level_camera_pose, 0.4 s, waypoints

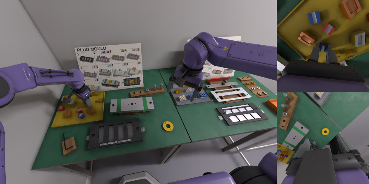R 189 375 328, 0 100 0, 86 0 -51, 94. L -319 565 414, 0 100 0, -83 0 56, 25. Base. Camera 596, 0 74 67, 100 0 0
R547594332500600500586500449094 L420641354500600500417500556025 B500500500

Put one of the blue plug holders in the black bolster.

L422633352500600500416500554000
